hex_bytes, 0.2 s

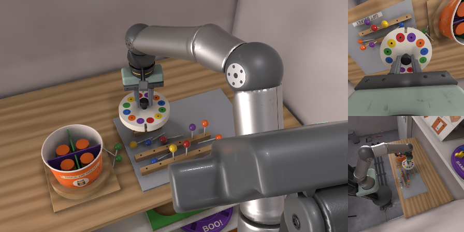R -68 737 728, 0 100 0, -98 0 -19, 27. Camera 944, 2 74 67, 100 -3 0

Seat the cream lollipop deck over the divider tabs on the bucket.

91AA507D57F97F4685D8E
